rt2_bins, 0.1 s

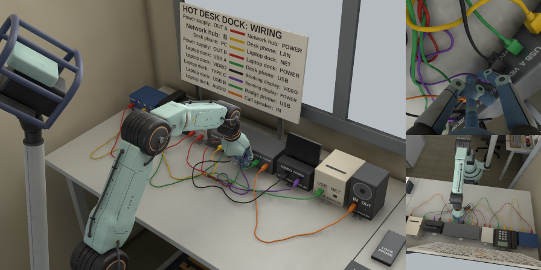R 608 1 38, 28 0 -96, 96 1 28, 18, tips 0 28 102, 8 12 148, -8 -2 145. Base. Camera -504 -883 1179, 59 56 -58, 65 -76 -7

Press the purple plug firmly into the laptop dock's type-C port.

0 128 128 128 128 128 128 229 128 128 128 128 122 127 128 128 128 128 128 128
